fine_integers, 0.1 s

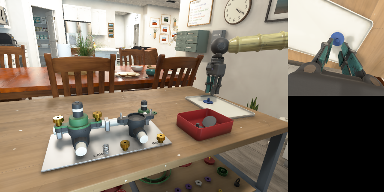R 723 -367 874, 0 1 -100, 98 -20 0, 27. Camera 221 424 1105, 79 -53 -31, -55 -83 4
72269,-36732,87404,-24264,-19845,-28,2704

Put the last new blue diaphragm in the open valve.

72307,-36745,86160,-24298,-19878,-8,2704
